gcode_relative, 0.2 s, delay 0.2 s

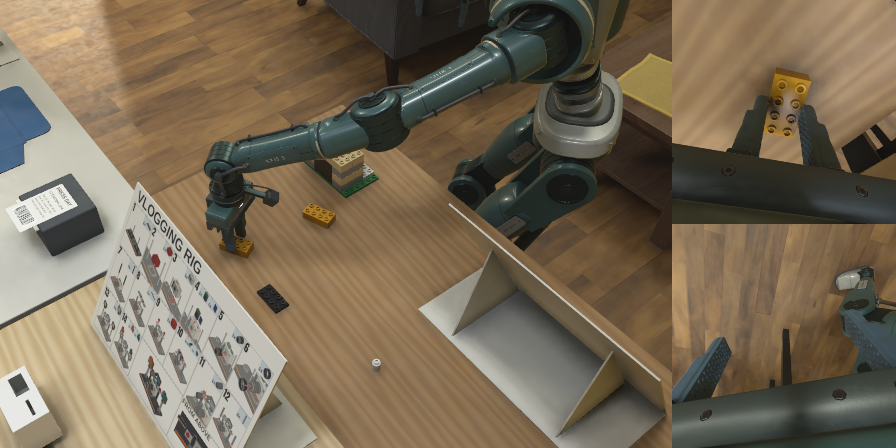R 308 -357 83, 0 -1 -100, -99 16 0, 110. L 545 494 31, 0 0 -100, 11 99 0, 31. Base. Camera 51 1377 1144, 21 -65 -73, -95 -30 0

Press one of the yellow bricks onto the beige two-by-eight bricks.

T2 G91 G1 X0.0 Y0.0 Z0.0 A0.0 B0.0 C0.0 S14.5
